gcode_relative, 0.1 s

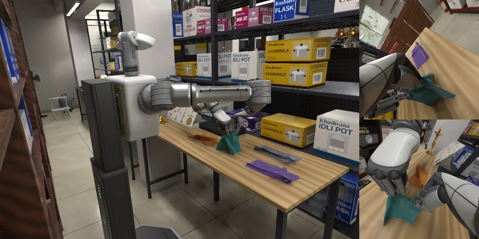R 620 -119 121, -26 1 -96, 0 100 1, 0, tips 17 41 135, 18 56 136, 7 48 68, -11 47 60. L 549 -119 121, 26 -1 -96, 0 100 -1, 0, tips 17 -43 136, 17 -60 136, 7 -48 69, -11 -46 61. Base. Camera -341 -1040 597, 51 81 -28, 84 -54 -6

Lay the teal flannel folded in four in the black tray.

T1 G91 G1 X0.2 Y0.5 Z7.1
T2 G91 G1 X0.4 Y0.1 Z6.9 A0.4 B0.3 C0.0 S0.0
